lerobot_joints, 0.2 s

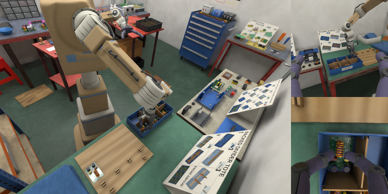R joints 46 58 -85 93 -66 -21 12, 227 -417 56, -17 -4 -98, -31 95 1, 16, tips 0 -17 145, 0 16 146. L joints 24 39 -18 102 -66 31 126, 348 106 386, 0 -100 -7, -100 0 -1, 126, tips 0 75 146, 0 -74 147. Torso joints 675. Base. Camera -58 -823 812, 38 59 -71, 89 -43 12
{"right_j1.pos": 45.6, "right_j2.pos": 58.4, "right_j3.pos": -85.2, "right_j4.pos": 92.8, "right_j5.pos": -66.2, "right_j6.pos": -20.7, "right_j7.pos": 11.9, "right_grip.pos": 13, "right_thumb_x.pos": 0.0, "right_thumb_y.pos": -16.7, "right_thumb_z.pos": 145.4, "right_index_x.pos": 0.0, "right_index_y.pos": 15.9, "right_index_z.pos": 145.9, "left_j1.pos": 24.1, "left_j2.pos": 39.1, "left_j3.pos": -18.5, "left_j4.pos": 102.0, "left_j5.pos": -66.2, "left_j6.pos": 31.3, "left_j7.pos": 125.6, "left_grip.pos": 100, "left_thumb_x.pos": 0.0, "left_thumb_y.pos": 74.6, "left_thumb_z.pos": 146.0, "left_index_x.pos": 0.0, "left_index_y.pos": -74.1, "left_index_z.pos": 146.5, "t1.pos": 674.7, "forward.pos": 0.0, "left.pos": 0.0, "turn_left.pos": 0.0}

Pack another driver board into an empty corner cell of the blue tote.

{"right_j1.pos": 45.7, "right_j2.pos": 58.5, "right_j3.pos": -85.1, "right_j4.pos": 93.0, "right_j5.pos": -66.3, "right_j6.pos": -20.7, "right_j7.pos": 12.0, "right_grip.pos": 18, "right_thumb_x.pos": 0.0, "right_thumb_y.pos": -19.7, "right_thumb_z.pos": 145.4, "right_index_x.pos": 0.0, "right_index_y.pos": 19.9, "right_index_z.pos": 146.1, "left_j1.pos": 24.1, "left_j2.pos": 39.1, "left_j3.pos": -18.5, "left_j4.pos": 102.0, "left_j5.pos": -66.2, "left_j6.pos": 31.3, "left_j7.pos": 125.6, "left_grip.pos": 100, "left_thumb_x.pos": 0.0, "left_thumb_y.pos": 74.6, "left_thumb_z.pos": 146.0, "left_index_x.pos": 0.0, "left_index_y.pos": -74.1, "left_index_z.pos": 146.5, "t1.pos": 674.7, "forward.pos": 0.0, "left.pos": -0.1, "turn_left.pos": 0.0}
